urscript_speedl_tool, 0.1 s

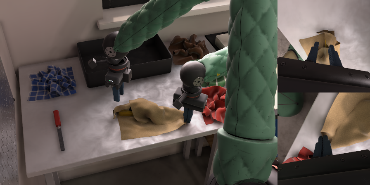R 180 925 914, 0 100 0, -91 0 42, 2. L -72 830 939, -1 100 -1, 32 1 95, 28. Camera 943, 0 66 75, 100 0 0

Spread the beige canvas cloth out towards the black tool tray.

speedl(in_tool([-0.003, -0.001, 0.001, 0.00, 0.00, 0.00]), a=5) # right
rq_move(254) # right
speedl(in_tool([0.010, -0.008, 0.037, 0.00, 0.00, 0.66]), a=5) # left
rq_move(190) # left
